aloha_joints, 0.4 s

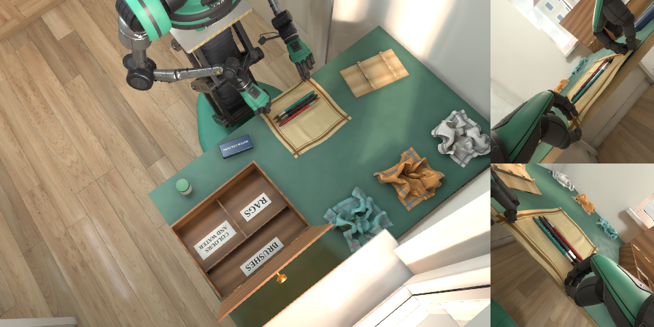R joints -7 22 -46 122 -14 -70 38, 305 -18 821, 1 -1 -100, 96 26 1, 0, tips 16 42 123, 24 55 125, 6 53 124, -10 43 56, -22 42 51. L joints -49 15 -4 123 -28 -5 26, 290 193 807, 50 1 -87, -84 27 -48, 22, tips 15 -29 124, 23 -66 125, 6 -65 125, -10 -41 66, -21 -39 60. Torso joints 344. Base. Camera 946 -360 2203, -34 11 -93, 59 80 -12
[-0.863, 0.262, -0.077, 2.145, -0.491, -0.087, 0.460, 0.23, 0.015, -0.029, 0.124, 0.023, -0.066, 0.125, 0.006, -0.065, 0.125, -0.010, -0.041, 0.066, -0.021, -0.039, 0.060, -0.120, 0.385, -0.805, 2.133, -0.246, -1.217, 0.659, 0.00, 0.016, 0.042, 0.123, 0.024, 0.055, 0.125, 0.006, 0.053, 0.124, -0.010, 0.043, 0.056, -0.022, 0.042, 0.051, 0.344, 0.000, 0.000, 0.000]

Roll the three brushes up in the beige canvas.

[-0.839, 0.307, -0.096, 2.162, -0.464, -0.149, 0.474, 0.14, 0.015, -0.036, 0.122, 0.024, -0.062, 0.125, 0.006, -0.062, 0.124, -0.010, -0.040, 0.063, -0.021, -0.039, 0.057, -0.121, 0.385, -0.805, 2.133, -0.247, -1.216, 0.659, 0.00, 0.016, 0.049, 0.121, 0.023, 0.051, 0.124, 0.006, 0.050, 0.122, -0.011, 0.043, 0.056, -0.021, 0.041, 0.051, 0.344, 0.000, 0.000, 0.000]
